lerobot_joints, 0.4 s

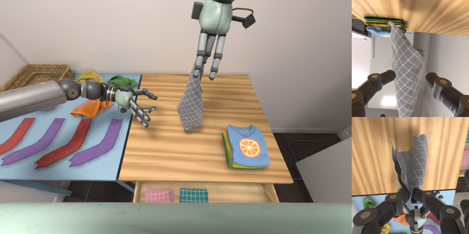R joints 140 20 -119 93 -69 48 -17, 530 -79 1191, 0 14 -99, -100 1 0, 0, tips 0 -9 146, 23 78 145, 0 7 148, -23 78 145. L joints 79 60 -101 100 -16 44 -32, 529 100 983, -1 -95 -30, 100 -1 -1, 40, tips 0 30 145, 23 -103 129, 0 -28 147, -23 -102 129. Torso joints 728. Base. Head 0 54. Camera 128 1 1444, 58 0 -82, 0 -100 0
{"right_j1.pos": 139.7, "right_j2.pos": 19.9, "right_j3.pos": -119.2, "right_j4.pos": 92.6, "right_j5.pos": -68.7, "right_j6.pos": 48.2, "right_j7.pos": -16.6, "right_grip.pos": 0, "right_thumb_x.pos": 0.0, "right_thumb_y.pos": -9.3, "right_thumb_z.pos": 146.1, "right_index_x.pos": 23.0, "right_index_y.pos": 78.0, "right_index_z.pos": 145.1, "right_middle_x.pos": 0.0, "right_middle_y.pos": 7.0, "right_middle_z.pos": 148.2, "right_ring_x.pos": -23.0, "right_ring_y.pos": 77.8, "right_ring_z.pos": 144.8, "left_j1.pos": 78.9, "left_j2.pos": 59.7, "left_j3.pos": -101.1, "left_j4.pos": 99.6, "left_j5.pos": -15.7, "left_j6.pos": 43.7, "left_j7.pos": -31.7, "left_grip.pos": 32, "left_thumb_x.pos": 0.0, "left_thumb_y.pos": 29.7, "left_thumb_z.pos": 145.1, "left_index_x.pos": 23.0, "left_index_y.pos": -102.5, "left_index_z.pos": 129.1, "left_middle_x.pos": 0.0, "left_middle_y.pos": -27.8, "left_middle_z.pos": 146.9, "left_ring_x.pos": -23.0, "left_ring_y.pos": -102.5, "left_ring_z.pos": 129.2, "t1.pos": 727.8, "forward.pos": 0.0, "left.pos": 0.0, "turn_left.pos": 0.0, "pan.pos": 0.1, "tilt.pos": 54.4}

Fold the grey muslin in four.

{"right_j1.pos": 139.7, "right_j2.pos": 19.9, "right_j3.pos": -119.2, "right_j4.pos": 92.6, "right_j5.pos": -68.7, "right_j6.pos": 48.2, "right_j7.pos": -16.6, "right_grip.pos": 0, "right_thumb_x.pos": 0.0, "right_thumb_y.pos": 2.2, "right_thumb_z.pos": 141.1, "right_index_x.pos": 23.0, "right_index_y.pos": 77.7, "right_index_z.pos": 145.3, "right_middle_x.pos": 0.0, "right_middle_y.pos": -10.8, "right_middle_z.pos": 140.1, "right_ring_x.pos": -23.0, "right_ring_y.pos": 78.5, "right_ring_z.pos": 144.7, "left_j1.pos": 78.9, "left_j2.pos": 59.7, "left_j3.pos": -101.1, "left_j4.pos": 99.6, "left_j5.pos": -15.7, "left_j6.pos": 43.7, "left_j7.pos": -31.7, "left_grip.pos": 32, "left_thumb_x.pos": 0.0, "left_thumb_y.pos": 29.6, "left_thumb_z.pos": 145.2, "left_index_x.pos": 23.0, "left_index_y.pos": -101.7, "left_index_z.pos": 129.9, "left_middle_x.pos": 0.0, "left_middle_y.pos": -27.9, "left_middle_z.pos": 146.9, "left_ring_x.pos": -23.0, "left_ring_y.pos": -102.5, "left_ring_z.pos": 129.2, "t1.pos": 727.8, "forward.pos": -0.1, "left.pos": 0.0, "turn_left.pos": 0.0, "pan.pos": 0.1, "tilt.pos": 54.4}
